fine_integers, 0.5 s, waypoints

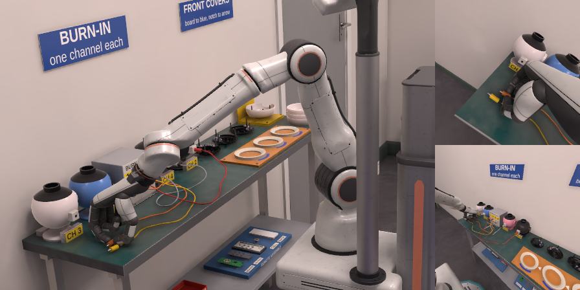R 530 411 797, -2 19 -98, 100 10 0, 0, tips 24 51 154, 26 80 157, 9 62 105, -14 57 93, -31 55 84. Base. Camera -492 1557 1537, 49 -82 -31, -87 -49 -7
53036,41102,79698,-20133,-22172,-1982,0,2412,5070,15404,2589,7967,15655,901,6188,10473,-1443,5712,9312,-3071,5517,8405,0,0,0

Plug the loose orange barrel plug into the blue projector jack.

52964,40515,82432,-20804,-21232,-2382,55,2612,6370,14804,2889,6667,14955,910,6117,9600,-1426,5808,8518,-2882,5726,7709,-5,4,1
